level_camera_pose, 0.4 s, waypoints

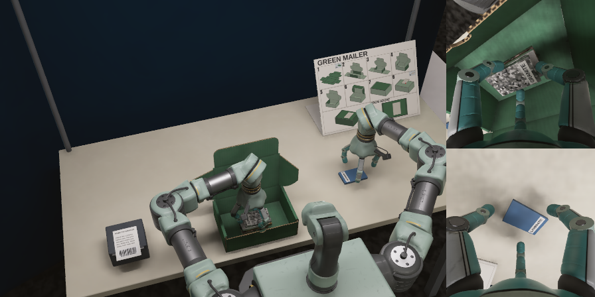R 423 1360 1250, 0 100 0, -96 0 -27, 97, tips 0 -56 146, 49 29 147, -49 29 147. L 33 1361 1042, 0 100 0, -97 0 -25, 63, tips 0 37 146, 34 -20 147, -36 -21 147. Base. Camera 1409, -3 70 71, 100 4 0
R606840563500600500404500473097t500500500i500500500m500500500 L508840510500600500403500475063t500500500i500500500m500500500 B500500500

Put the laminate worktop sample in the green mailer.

R605849564500600500404500473097m499500500 L508832510500600500403500475096t500519500i515492500m487493500
